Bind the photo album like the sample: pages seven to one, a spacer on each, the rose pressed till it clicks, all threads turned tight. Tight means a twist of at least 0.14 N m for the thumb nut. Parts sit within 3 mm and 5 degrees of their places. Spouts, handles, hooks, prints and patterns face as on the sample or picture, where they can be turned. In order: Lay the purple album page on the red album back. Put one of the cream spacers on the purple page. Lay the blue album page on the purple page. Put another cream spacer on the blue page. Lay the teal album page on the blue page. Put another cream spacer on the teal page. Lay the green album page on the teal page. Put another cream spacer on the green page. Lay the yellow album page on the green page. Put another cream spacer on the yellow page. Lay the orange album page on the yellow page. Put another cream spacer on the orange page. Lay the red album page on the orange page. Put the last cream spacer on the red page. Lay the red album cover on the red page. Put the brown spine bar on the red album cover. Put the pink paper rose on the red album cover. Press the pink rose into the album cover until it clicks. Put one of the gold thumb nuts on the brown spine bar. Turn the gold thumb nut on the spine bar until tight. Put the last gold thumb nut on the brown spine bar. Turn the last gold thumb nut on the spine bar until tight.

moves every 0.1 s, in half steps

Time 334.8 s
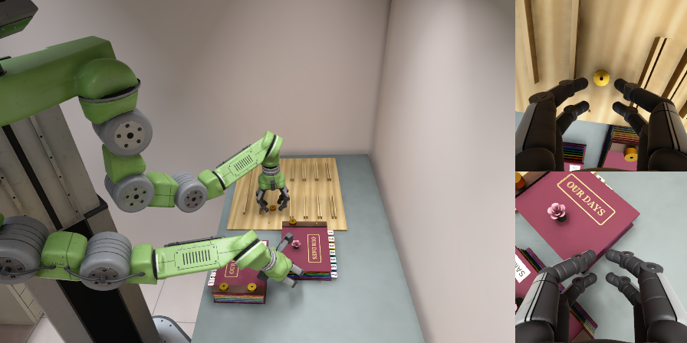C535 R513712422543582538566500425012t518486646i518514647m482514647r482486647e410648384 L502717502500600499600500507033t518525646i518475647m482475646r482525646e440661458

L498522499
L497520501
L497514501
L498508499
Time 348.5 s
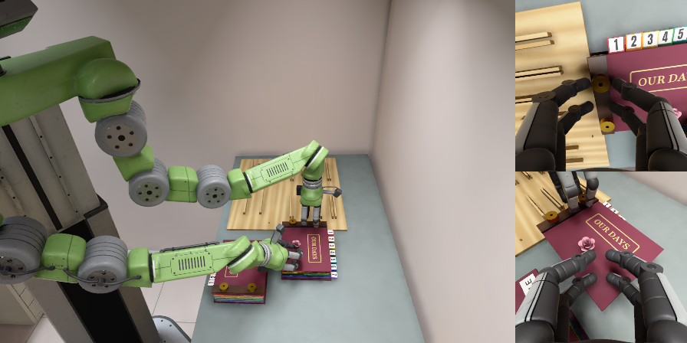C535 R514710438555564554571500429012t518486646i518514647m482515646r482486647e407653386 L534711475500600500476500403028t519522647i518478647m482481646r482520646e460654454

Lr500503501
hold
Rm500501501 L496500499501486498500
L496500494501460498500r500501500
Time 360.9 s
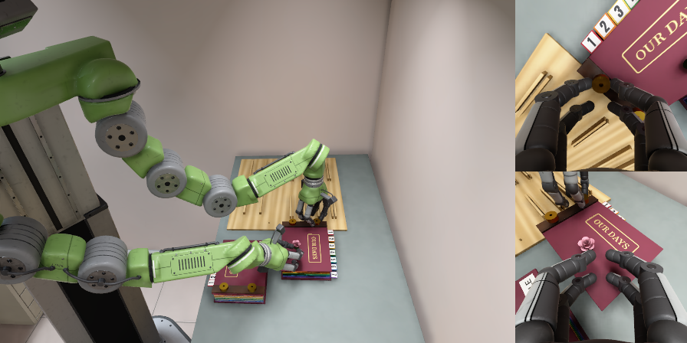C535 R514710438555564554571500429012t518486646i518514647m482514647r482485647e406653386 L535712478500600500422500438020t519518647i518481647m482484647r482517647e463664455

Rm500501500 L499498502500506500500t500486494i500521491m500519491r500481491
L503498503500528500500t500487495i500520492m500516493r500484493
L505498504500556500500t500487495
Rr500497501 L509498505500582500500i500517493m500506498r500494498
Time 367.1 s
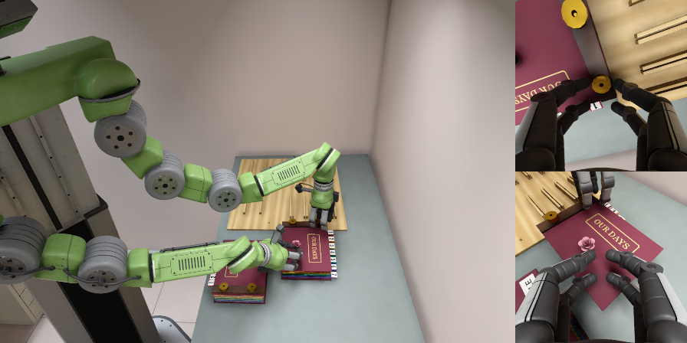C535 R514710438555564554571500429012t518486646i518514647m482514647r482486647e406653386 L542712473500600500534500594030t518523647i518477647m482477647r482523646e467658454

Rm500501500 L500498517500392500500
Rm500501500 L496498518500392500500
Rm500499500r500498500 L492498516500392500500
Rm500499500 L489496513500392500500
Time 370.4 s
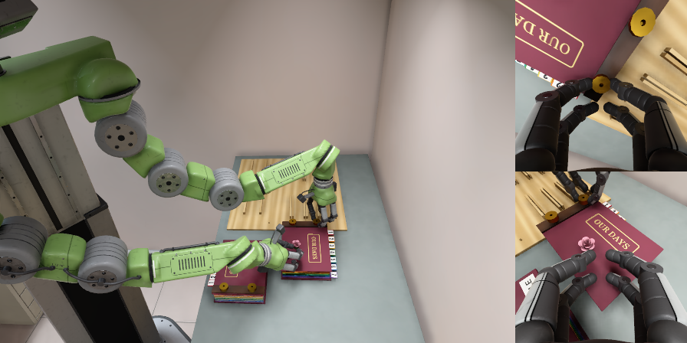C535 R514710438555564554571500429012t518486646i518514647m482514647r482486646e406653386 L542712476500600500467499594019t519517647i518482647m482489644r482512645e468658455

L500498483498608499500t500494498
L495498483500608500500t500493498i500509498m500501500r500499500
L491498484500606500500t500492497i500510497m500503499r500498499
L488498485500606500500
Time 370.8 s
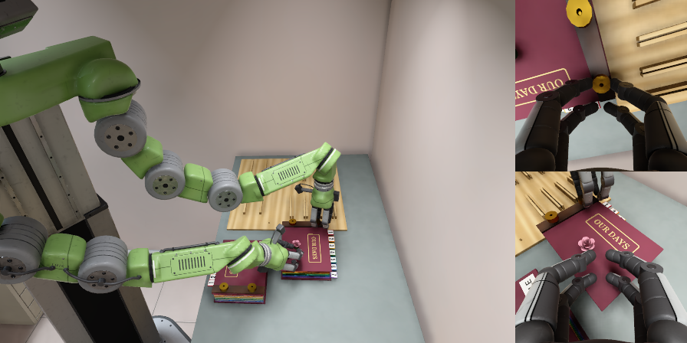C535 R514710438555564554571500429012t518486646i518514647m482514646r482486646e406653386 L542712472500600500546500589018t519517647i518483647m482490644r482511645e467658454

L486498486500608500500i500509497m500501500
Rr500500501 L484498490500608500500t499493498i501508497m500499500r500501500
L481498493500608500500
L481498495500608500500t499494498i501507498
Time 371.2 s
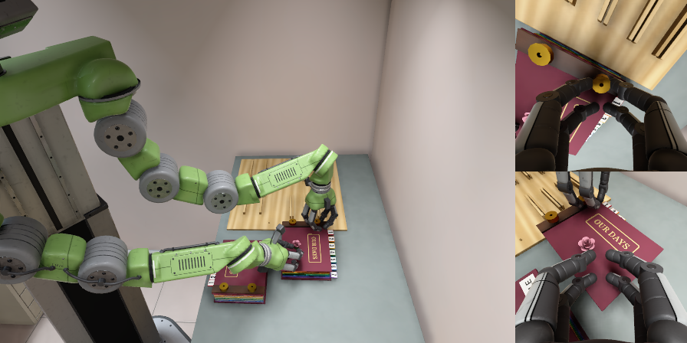C535 R514710438555564554571500429012t518486646i518514647m482514647r482486647e406653386 L539712470500600500596500527018t518518647i518483647m482490644r482511644e464658452

L481498500500608500500t500494498i501507498m500499501r500501501
Rr500499501 L482498504500608500500i501506498
L483498507500608500500
L484498509500608500500i501507498
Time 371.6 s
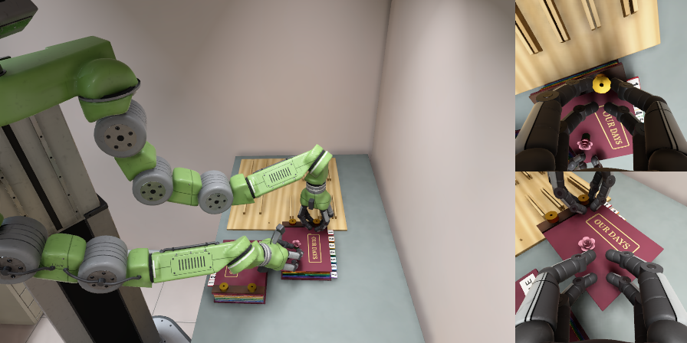C535 R514710438555564554571500429012t518486646i518514647m482515647r482486647e407653386 L536712470500600500585500448019t519518647i518482647m482489645r482512645e461658452

L485498512500608500500i501506498m500499500r500501500
L488498515500608500500t500495498i501506498
L492498516500606500500i501505498m500498500r500502500
Rr500498500 L495498515500604500500i501505498
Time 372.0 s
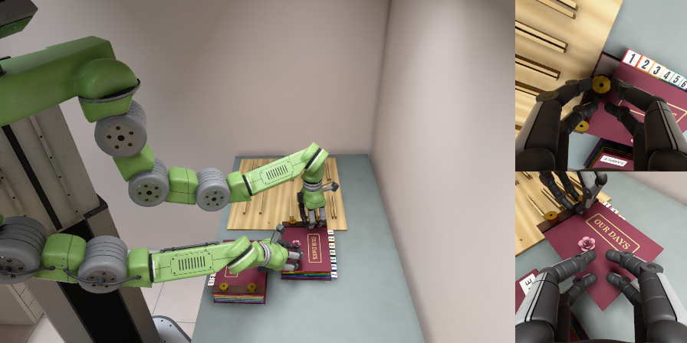C535 R514710438555564554571500429012t518486646i518514647m482515647r482487647e407653386 L533712473500600500521500402019t519518647i518482647m482488645r482513645e459656453

L497498514500594500500t500494498i501507498m500501500r500499500
L499498508500556500500t500492498i501510497m500504499r500496499
Lt500491497i501512496m500506498r500494498
Li501512496m500504498
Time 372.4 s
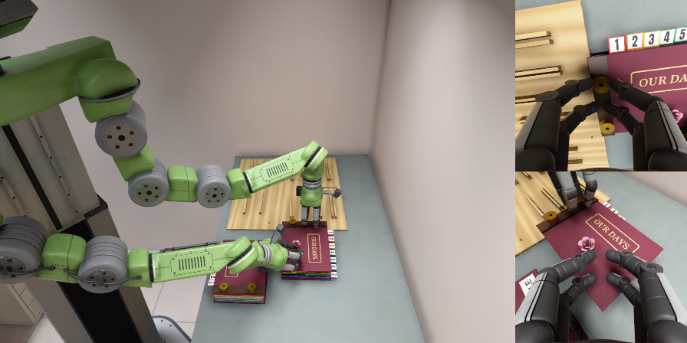C535 R514710438555564554571500429012t518486646i518514647m482514646r482486646e407653386 L533712475500600500476500403018t519517647i518482647m482491644r482511644e459654454

L497498501501500498500t499493498i501510497m500501500r500499500
Lt499495498i501508497m500497501r500503501
Li501506498m500495502r500505502
Lt500497499i501504499m500497501r500503501
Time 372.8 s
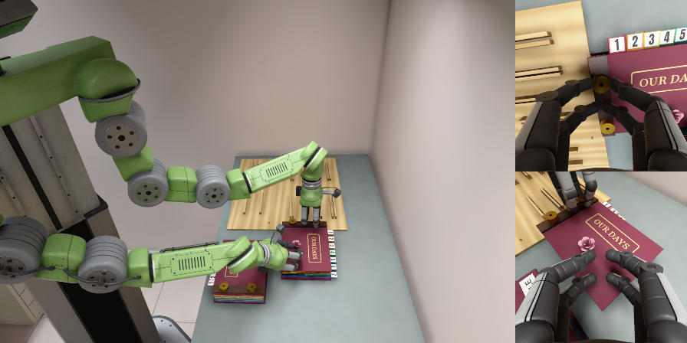C535 R514710438555564554571500429012t518486646i518514647m482514646r482486646e407653386 L533712475500600500476500403019t518517647i518482647m482490644r482511644e459654454

Lt500499500i500501500m500501500r500499500
Rr500499501 Lt501500500i500499500m500503499r500497499
Lt500501500i500499500m500501499r500498499
Lt500502499i500498499m500499499r500501499
Lt500502500i500497500m500497500r500503500
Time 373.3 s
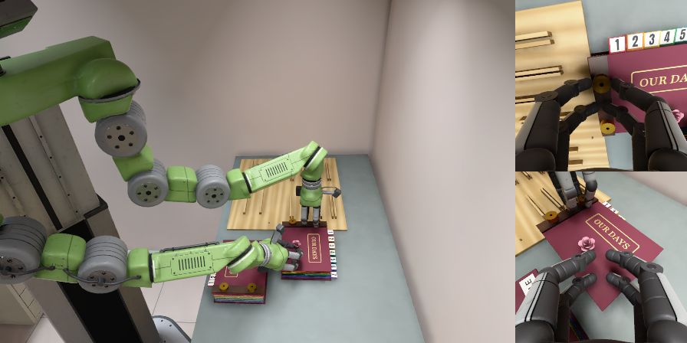C535 R514710438555564554571500429012t518486646i518514647m482514647r482486647e407653386 L533712475500600500476500403022t519519647i518481647m482491644r482510644e459654454

Lt500505500i500494500m500492501r500507501
Lt500504500i500497500m500490502r500509502
Lm500490502r500509502
Rr500498501
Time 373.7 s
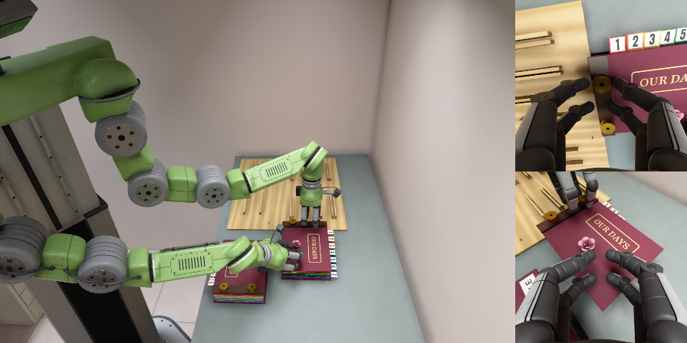C535 R514710438555564554571500429012t518486646i518514647m482514647r482486647e407653386 L533712475500600500476500403030t519524647i518477647m482482645r482518645e459654454

Rm500499500 L496498499500496500500t500499500m500496501r500504501
L498498495500472500500
L497498490500444500500r500502501
L498498487500418500500
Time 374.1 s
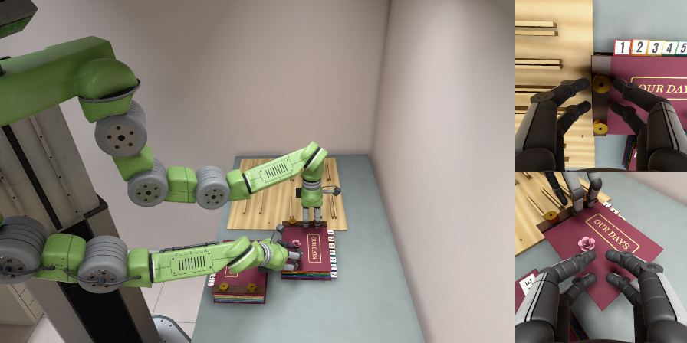C535 R514710438555564554571500429012t518486646i518514647m482514647r482486647e407653386 L533712474500600500498500400029t519523647i518477647m482478646r482522646e459655453

L502500484500400500500
L505498485500392500500
L507498486500390500500
L510498489500392500500
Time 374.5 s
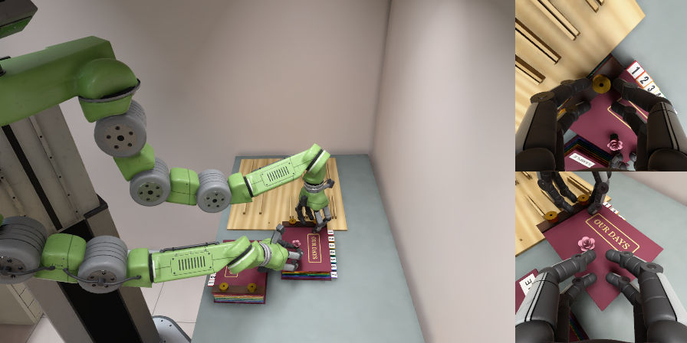C535 R514710438555564554571500429012t518486646i518514647m482514647r482486647e407653386 L535712471500600500569500428029t519523647i518477647m482478646r482523647e460657452

L512498491498390499500
L513498494500390500500
L513498498500390500500
L515498501501390498500
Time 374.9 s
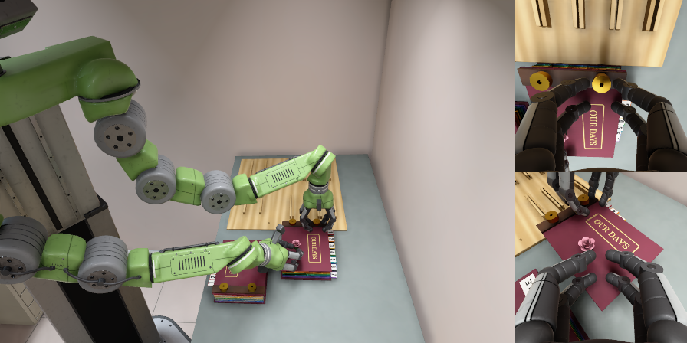C535 R514710438555564554571500429012t518486646i518514647m482514647r482486647e407653386 L538712470500600500600500503029t519523647i518477647m482478646r482523647e463658452

L515498505501390498500
Rm500500501 L512498508500390500500
L511498510500390500500
L508498513500392500500
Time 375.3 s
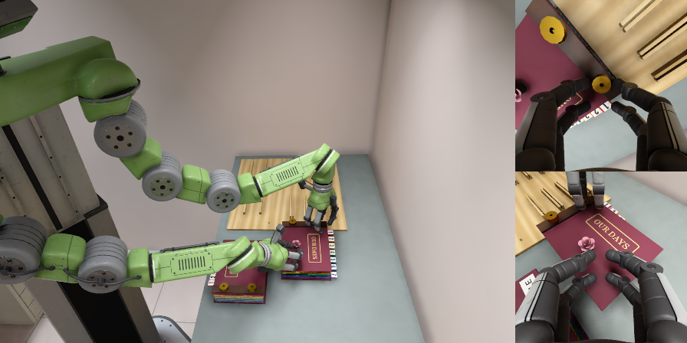C535 R514710438555564554571500429012t518486646i518514647m482514647r482486647e407653386 L541712471500600500565500576029t519523647i518477647m482478646r482523647e467658453

Rm500501500 L505498517500392500500
Rr500499500 L502498518501390498500
L498498516501390498500
L496498516500396500500
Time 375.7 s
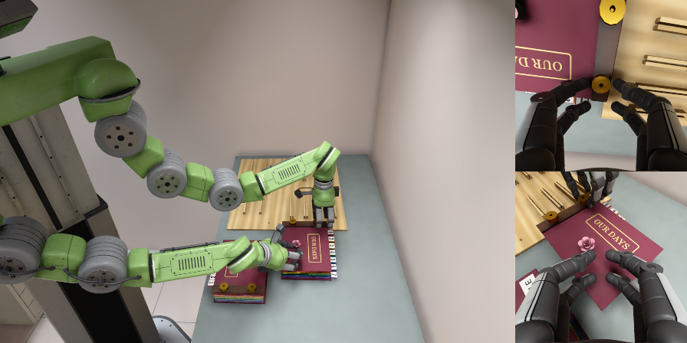C535 R514710438555564554571500429012t518486646i518514647m482514647r482486647e406653386 L542712475500600500487500599029t519523647i518477647m482478646r482523647e468659455

L493498512500406500500
L493498508500442500500
L495498502
Rm500501500r500500501
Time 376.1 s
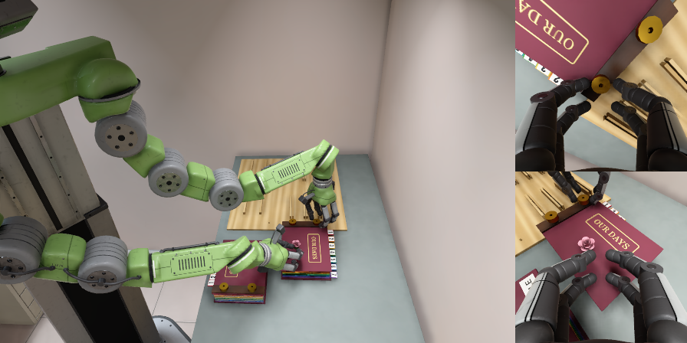C535 R514710438555564554571500429012t518486646i518514647m482514647r482486646e406653386 L542712477500600500445500584029t519523647i518477647m482478646r482523647e468659456

L498498499501500498500
L498498499
hold
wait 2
Lt500494500i500506500m500505501r500494500
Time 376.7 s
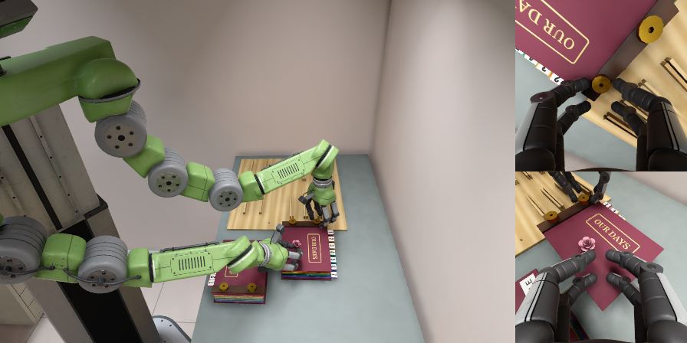C535 R514710438555564554571500429012t518486646i518514647m482515647r482487647e407653386 L542712477500600501445500584029t519523647i518477647m482478646r482523647e468659456

Rr500498500 Li500511500m500510501r500489500
Lt500494499i500507500m500510500r500494500
Lt500498500i500502500m500506500r500494500
Lt500493498i500509497m500507497r500493497
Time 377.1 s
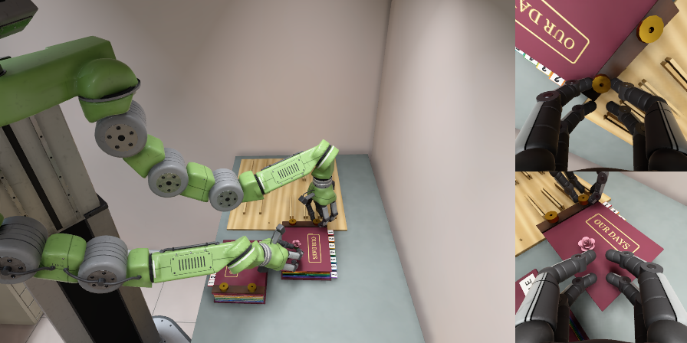C535 R514710438555564554571500429012t518486646i518514647m482514646r482486646e407653386 L542712477500600501445500584020t519518647i518482648m482487647r482515647e468659456

L498498499500504500500t500483493i500522490m500518490r500480490
Rr500499501 L499498496500526500500t500475488i500534482m500528483r500471483
Rm500500501 L501498492500552500500t500477489i500532483m500522487r500478487
L502498488500578500500i500531484m500519490r500481490
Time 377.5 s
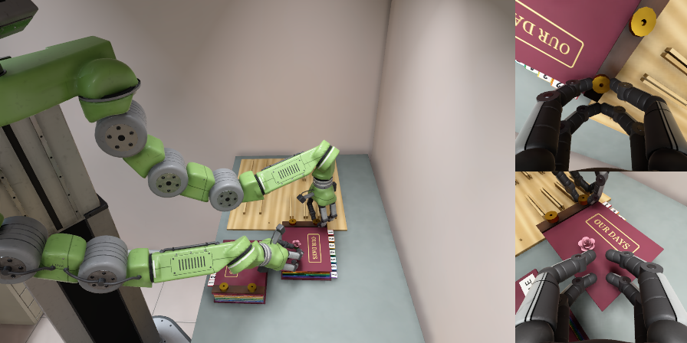C535 R514710438555564554571500429012t518486646i518514647m482514646r482486646e406653386 L542712476500600501463500593016t519516647i518483647m482495642r482505642e468659455

L499498485500596500500
L497496484500604500500t500478490i500530485m500518491r500482491
L493498483500606500500
L491498484500606500500
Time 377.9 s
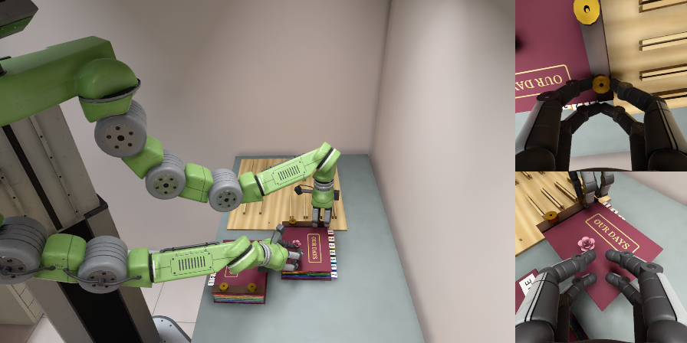C535 R514710438555564554571500429012t518486646i518514647m482514647r482486647e406653386 L542712473500600500538500593016t519516647i518483647m482495643r482505643e467658454

L488496487500604500500t500480491i500529486m500517491r500483491
L485498488500604500500i500528486m500516491r500484491
L484498492500604500500i500527487r500485492
Rm500501500 L483496494500604500500t499481491m500515492
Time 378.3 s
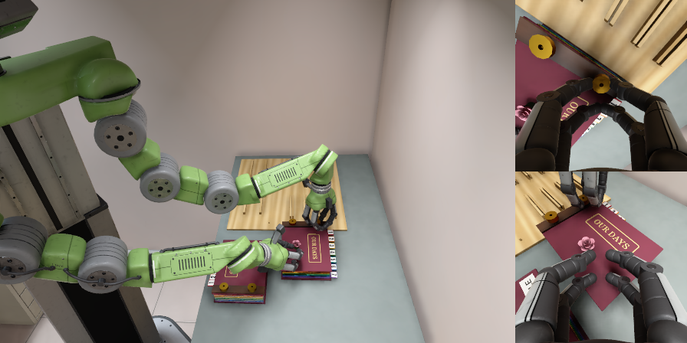C535 R514710438555564554571500429012t518486646i518514647m482514647r482486647e406653386 L540712470501600500592500538017t519516647i518483647m482495643r482505643e464659452

L482498498502604501500
L480498501502606501500
L482496504500606500500
L483498507500600500500
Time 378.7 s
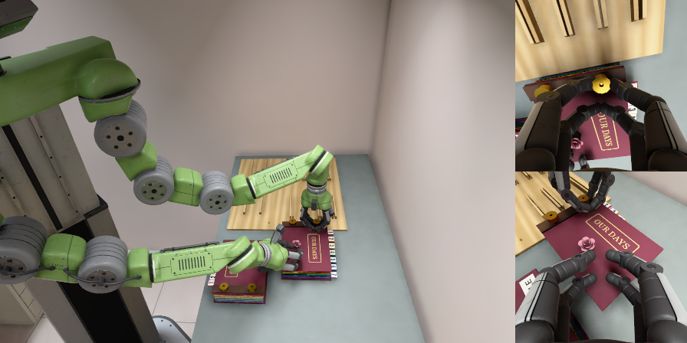C535 R514710438555564554571500429012t518486646i518514647m482514647r482486647e406653386 L536712470500600500592500461017t518516647i518483647m482495643r482505643e461658452

L485498507500592500500
L489498507500572500500
L492498505500552500500
L494496506500544500500
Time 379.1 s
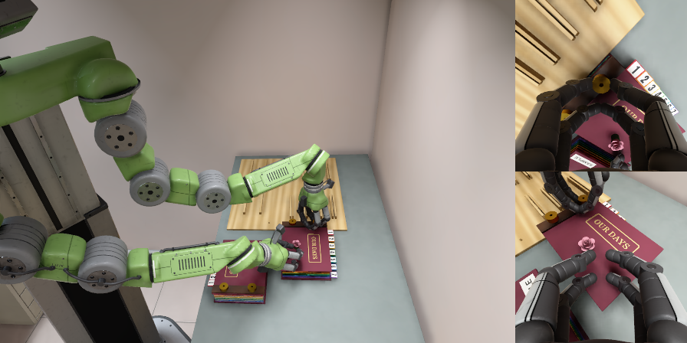C535 R514710438555564554571500429012t518486646i518514647m482514647r482486647e407653386 L534712472500600500557500418017t519516647i518483647m482495643r482505643e459657452

L495496507500542500500
L495496507500540500500
L495498507500540500500
L495498507500542500500
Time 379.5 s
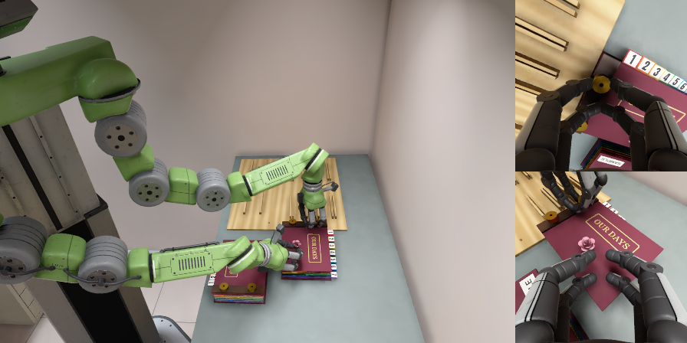C535 R514710438555564554571500429012t518486646i518514647m482514647r482486647e407653386 L533712473500600500529500404017t519517647i518483647m482495643r482505643e459656453

L496498505501540498500
L497498503501524498500
L497496501500510500500t499480491i500528486m500516491r500484491
hold
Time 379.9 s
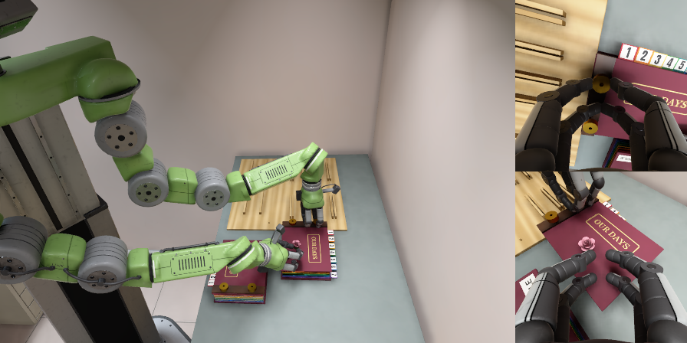C535 R514710438555564554571500429012t518486646i518514647m482514647r482486647e407653386 L533712474500600500511500401017t519517647i518483647m482495643r482505643e459656453

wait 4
L499496502
hold
hold
Rm500500501 Lt499484494i501522491m500512494r500488494
Lt500495498i500508497m500504498r500496498
Lt500501500i500499500m500499500r500501500
Lm500499500r500501500
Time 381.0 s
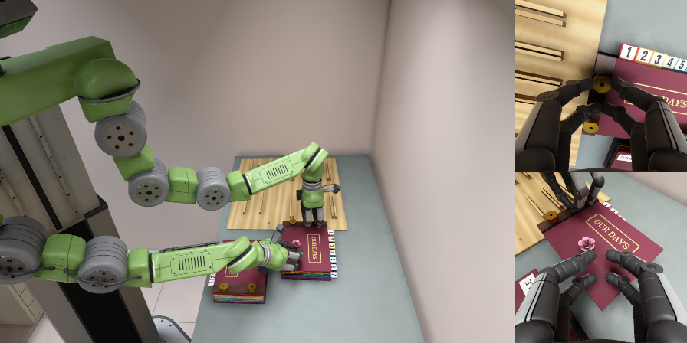C535 R514710438555564554571500429012t518486646i518514647m482514647r482486647e407653386 L533712474500600500511500401020t520519647i518482647m482493643r482507643e459656453

Lt500501500i500498500m500498500r500502500
Rm500501500 Lt500501500i500498500m500498500r500502500
L496498499t499505500i500494500m500492501r500508501
Lt499511499i500490500m500483502r500516502
Lt499513499i500487500m500479503r500521503
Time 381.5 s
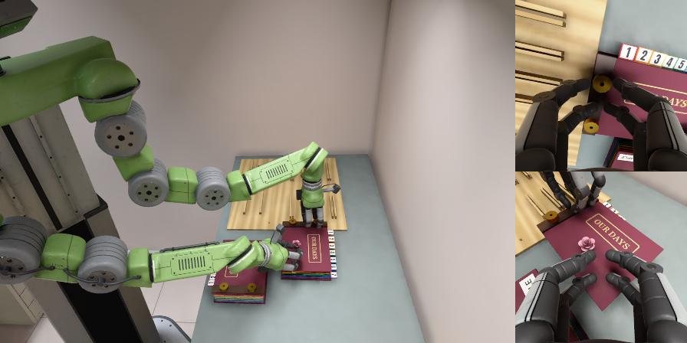C535 R514710438555564554571500429012t518486646i518514647m482514647r482486647e407653386 L533712474500600500510500401031t519524647i518477647m482486644r482514644e459656453

Lt499508499i500491499m500483502r500517502
Lm500489501r500511501
hold
hold
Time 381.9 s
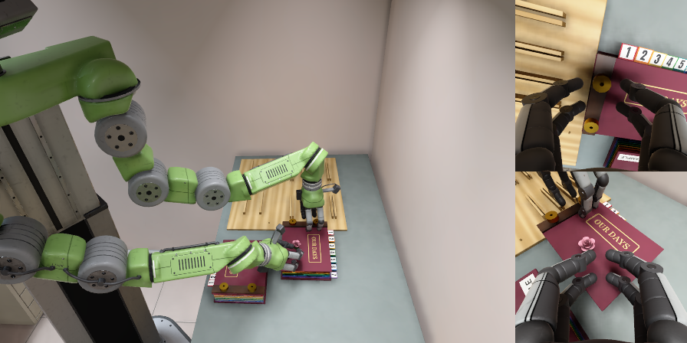C535 R514710438555564554571500429012t518486646i518514647m482514647r482486647e407653386 L533712474500600500510500401048t518532646i518468646m482469646r482531646e459656453

hold
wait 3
L498494499
L497486501
L497476503
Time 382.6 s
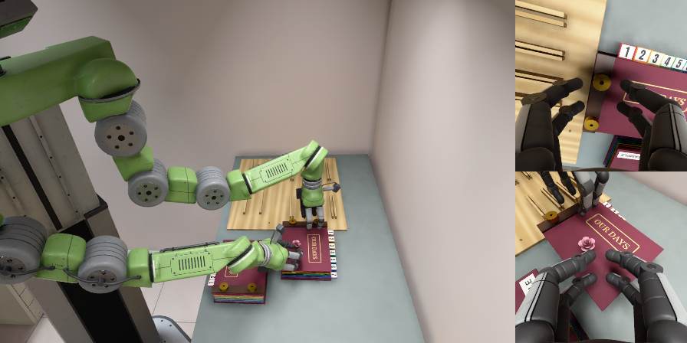C535 R514710438555564554571500429012t518486646i518514647m482514647r482486647e407653386 L533710474500600500510500401048t518532646i518468646m482469646r482531646e459655453

L496466505
L493452512
Rr500498501 L490442522
L487442525
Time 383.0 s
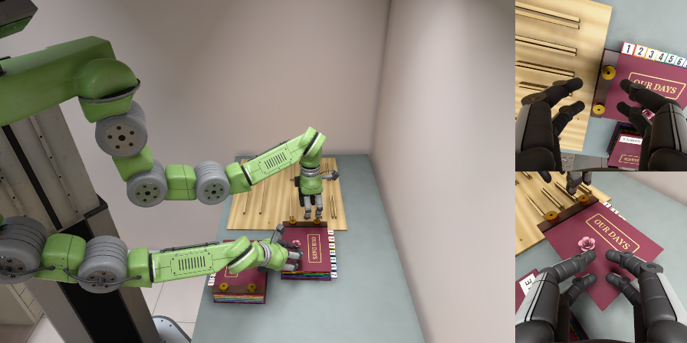C535 R514710438555564554571500429012t518486646i518514647m482514647r482486647e407653386 L532699477501600500510500401048t518532646i518468646m482469646r482531646e459651454

L487448525
L490460522
Re502500501 L492474516e502476507
L495486509
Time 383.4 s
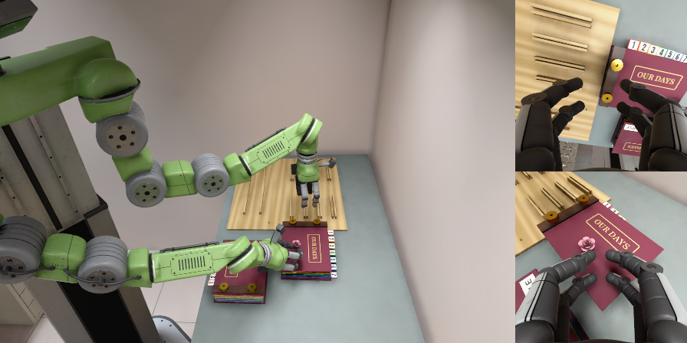C535 R514710438555564554571500429012t518486646i518514647m482514647r482486647e407653386 L530692482500600500510500401048t518532646i518468646m482469646r482531646e459646456

hold
hold
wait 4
L498500499
hold
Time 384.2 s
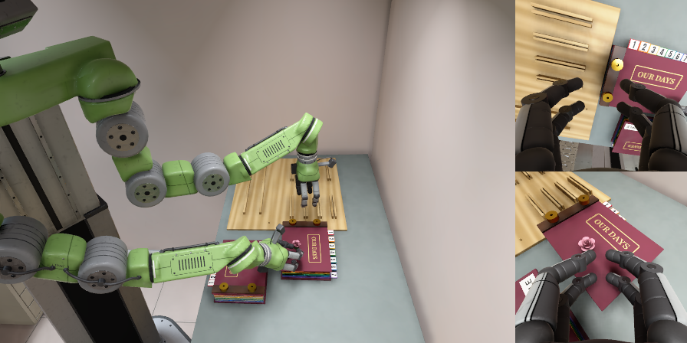C535 R514710438555564554571500429012t518486646i518514647m482514647r482486647e407653386 L530692482500600500510500401048t518532646i518468646m482469646r482531646e459645456

hold
hold
R494500500t500494500i500506500m500507500r500492500
R494492500t500488500i500512500m500515500r500484500
R496480501t500484500i500517500m500522499r500477499
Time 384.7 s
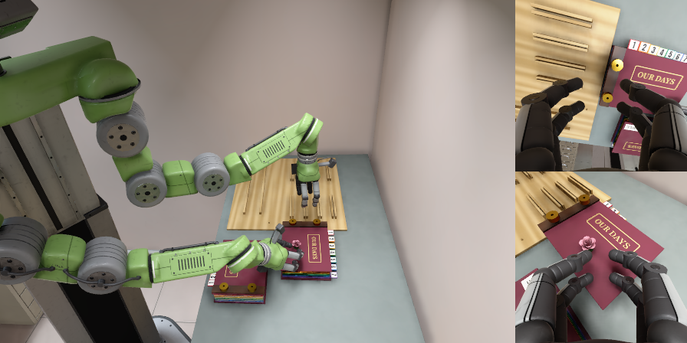C535 R514710438554564554571500429026t518478646i518521647m482522647r482477647e406653386 L531692482500600500510500401048t518532646i518468646m482469646r482531646e459646456

R496466499t500487500i500514500m500516499r500483499
R493456491m500507500r500493500
R486450480r500501500
R480448467m500498501
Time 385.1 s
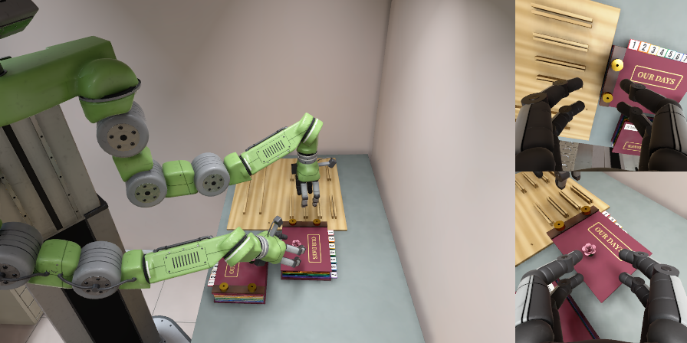C535 R512700435554564554571500429047t518468646i518532647m482533646r482467646e403655385 L530692482500600500510500401048t518532646i518468646m482469646r482531646e459645456

R477450458
R474456454m500499500
R475464457
R480476467
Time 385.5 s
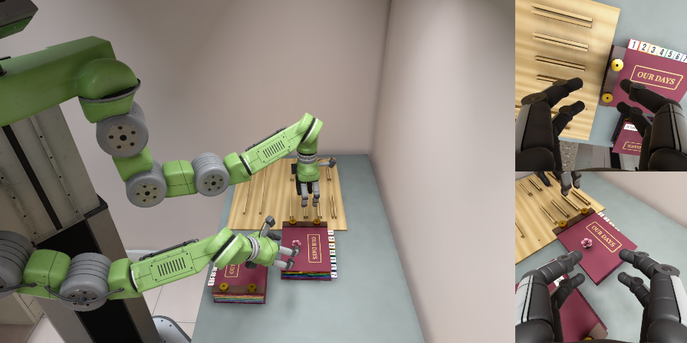C535 R507691425555564554570500429048t518468646i518532647m482532647r482468646e397659380 L530692481500600500510500401048t518532646i518468646m482469646r482531646e459645456

R487484478
R493492489
R497496497
hold
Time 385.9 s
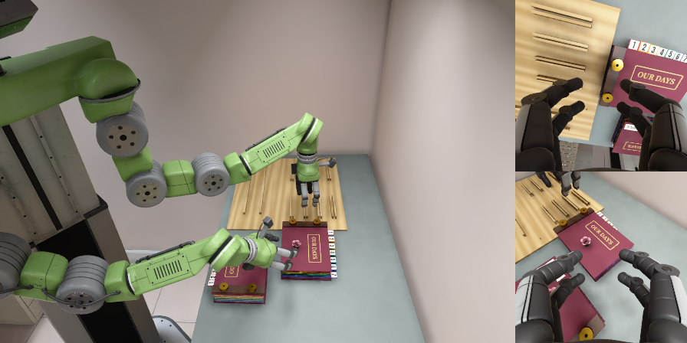C535 R506690423554564554571500429048t518468646i518532647m482532647r482468646e396660379 L530692482500600500510500401048t518532646i518468646m482469646r482531646e459645456

hold
hold
hold
hold
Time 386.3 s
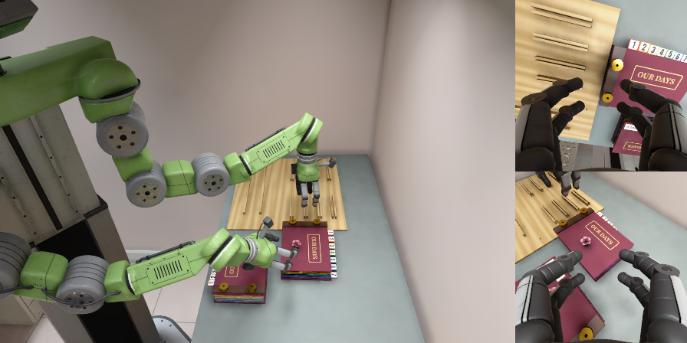C535 R506690423554564554571500429048t518468646i518532647m482532647r482468646e396660379 L530692482500600500510500401048t518532646i518468646m482469646r482531646e459646456

hold
hold
hold
hold
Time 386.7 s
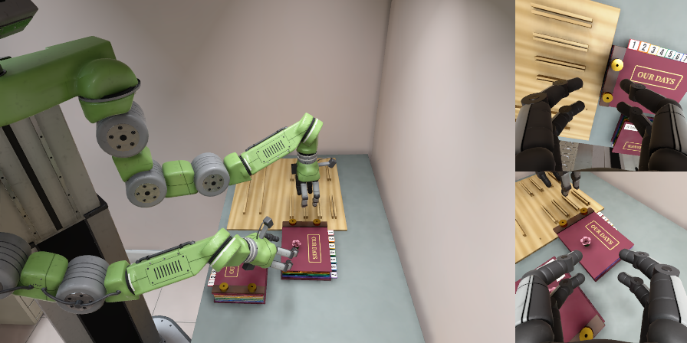C535 R506690423554564554571500429048t518468646i518532647m482532647r482468646e396660379 L530692482500600500510500401048t518532646i518468646m482469646r482531646e459646456

done
